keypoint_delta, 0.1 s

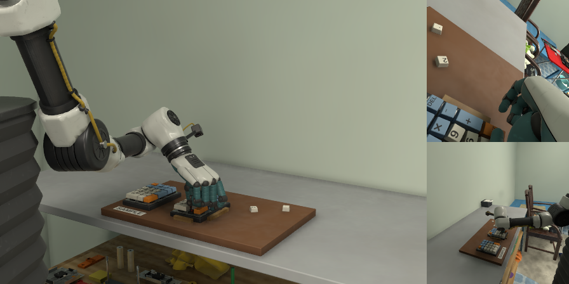R -20 443 1209, 5 100 -3, 78 -5 -62, 13, tips 15 28 104, 17 68 107, 6 43 74, -10 41 66, -21 40 59. Base. Camera 485, 0 22 97, 100 1 0

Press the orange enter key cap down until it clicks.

R500501497498501501505500495t504498504i500500500m500500500r500500500l500500500 B500500500
